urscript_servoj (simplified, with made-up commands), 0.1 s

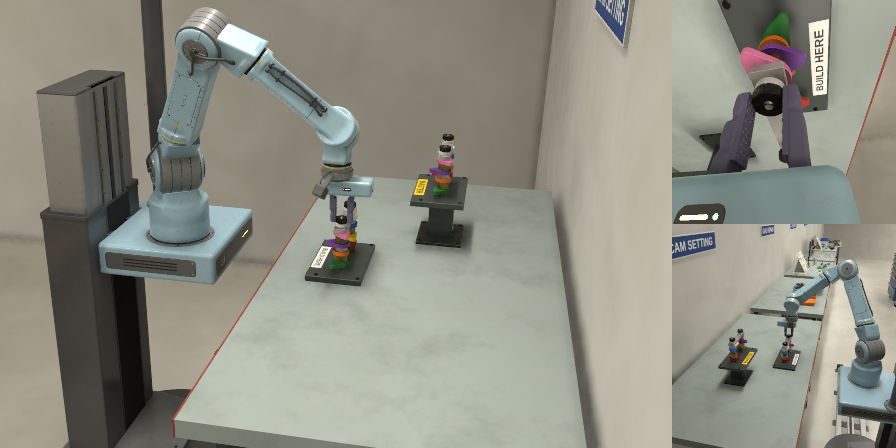R joints 57 30 52 114 -47 59 -96, 478 -139 139, 1 0 -100, -100 -3 -1, 24. Torso joints 512. Base. Camera 790 -1773 783, -17 91 -37, 98 20 2
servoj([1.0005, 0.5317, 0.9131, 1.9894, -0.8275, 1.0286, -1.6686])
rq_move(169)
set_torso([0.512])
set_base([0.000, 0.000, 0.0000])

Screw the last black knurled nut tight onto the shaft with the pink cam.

servoj([0.9173, 0.4946, 0.8102, 1.9905, -0.7486, 0.9952, -1.2371])
rq_move(203)
set_base([0.000, 0.000, 0.0002])
